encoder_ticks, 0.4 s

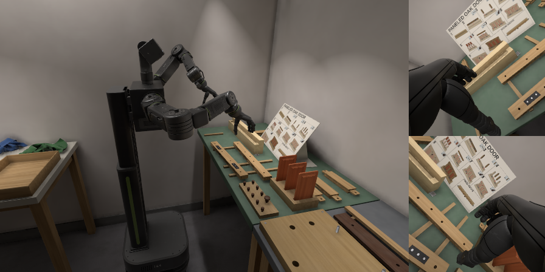R joints 103 80 -95 123 -109 63 -141, 490 -303 245, 6 1 -100, 99 15 6, 65, tips 13 1 104, 18 78 106, 3 78 105, -10 78 102, -24 79 90. L joints 139 22 -113 126 88 -69 102, 412 17 305, 0 0 -100, -100 0 0, 81, tips 13 10 103, 18 -89 104, 3 -90 105, -11 -90 102, -24 -88 86. Torso joints 790. Base. Camera 74 -1211 640, 22 89 -39, 97 -24 0
3222,2956,965,3445,813,2759,448,65,13,1,104,18,78,106,3,78,105,-10,78,102,-24,79,90,3628,2302,766,3487,3052,1262,3212,81,13,10,103,18,-89,104,3,-90,105,-11,-90,102,-24,-88,86,790,0,0,2048

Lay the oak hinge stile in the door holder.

3111,2819,914,3480,598,2713,669,62,13,2,105,18,77,105,3,77,105,-10,77,102,-24,79,90,3629,2302,766,3488,3052,1262,3214,81,13,10,103,18,-89,104,3,-90,105,-11,-90,102,-24,-88,86,791,0,0,2048
